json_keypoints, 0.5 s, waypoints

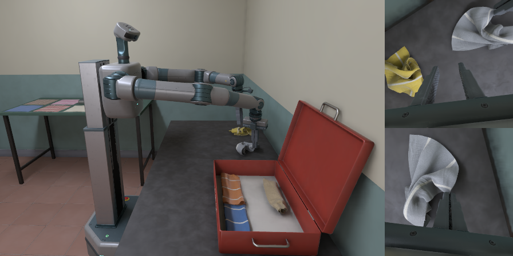R 806 -77 50, 7 14 -99, 89 -45 0, 2. L 740 114 134, 12 -5 -99, -35 -94 0, 44. Base. Camera 527 -1507 625, -5 95 -31, 100 5 -1
{"right": {"points": [797.8, -94.1, 168.2, 796.5, -72.1, 49.7, 816.1, -82.0, 49.7]}, "left": {"points": [725.3, 119.0, 253.0, 728.6, 83.7, 134.0, 750.7, 143.3, 134.0]}, "base": [0.0, 0.0, 0.000]}

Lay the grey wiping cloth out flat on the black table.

{"right": {"points": [803.5, -98.9, 170.1, 795.7, -76.0, 51.9, 820.0, -81.3, 51.9]}, "left": {"points": [758.3, 82.0, 200.4, 756.8, 50.2, 80.8, 779.5, 106.4, 81.0]}, "base": [0.1, 0.0, 0.000]}
